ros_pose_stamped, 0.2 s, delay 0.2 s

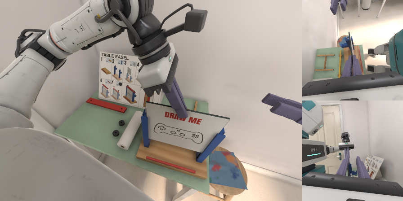R 428 -112 361, -13 98 16, 96 17 -22, 29. L 359 66 301, 12 -46 -88, -97 -23 -1, 5. Base. Camera 141 41 544, 62 35 -70, 49 -87 0
right_pose: {position: {x: 0.4282, y: -0.1120, z: 0.3612}, orientation: {x: -0.477, y: -0.436, z: -0.434, w: 0.627}}
right_gripper: {position: 0.0295}
left_pose: {position: {x: 0.3593, y: 0.0660, z: 0.3012}, orientation: {x: 0.761, y: -0.600, z: 0.195, w: 0.149}}
left_gripper: {position: 0.0046}
base: {forward: 0.0000, left: 0.0000, turn_left: 0.000}

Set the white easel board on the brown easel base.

right_pose: {position: {x: 0.4281, y: -0.1121, z: 0.3615}, orientation: {x: -0.477, y: -0.436, z: -0.434, w: 0.628}}
left_pose: {position: {x: 0.3597, y: 0.0660, z: 0.2411}, orientation: {x: 0.761, y: -0.601, z: 0.194, w: 0.149}}
left_gripper: {position: 0.0000}
